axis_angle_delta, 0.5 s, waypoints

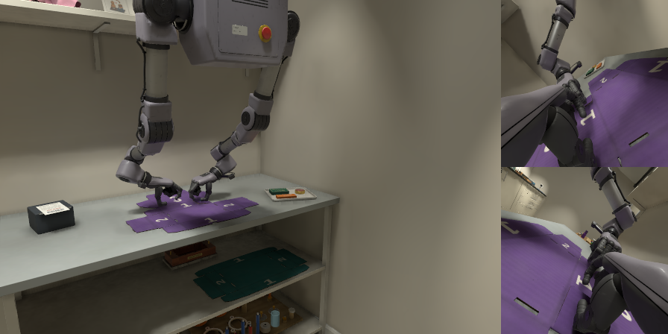R 373 -42 13, -1 37 -93, -1 93 37, 15, tips 16 26 107, 23 68 110, 5 44 74, -11 40 66, -27 38 60. L 370 72 31, 0 -34 -94, -1 94 -34, 21, tips 14 -19 110, 23 -68 109, 5 -44 74, -11 -40 66, -27 -37 60. Base. Camera -894 579 461, 79 -57 -21, -58 -81 0

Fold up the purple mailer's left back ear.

right position: -0.1 0.1 -0.2; rotation: 1.00 0.01 0.03 0.3; gripper: 1.9; thumb: -0.2 -0.4 0.3; middle: 0.0 0.0 -0.1; ring: 0.0 0.0 -0.1; little: 0.0 0.0 0.0
left position: -0.2 10.2 -1.3; rotation: 1.00 0.01 0.01 12.1; gripper: 1.6; thumb: 0.2 -0.5 -0.2; index: 0.0 0.0 0.0; middle: 0.0 0.0 0.0; ring: 0.0 0.0 0.0; little: 0.0 -0.1 0.0
base: 0.0 0.0 0.0
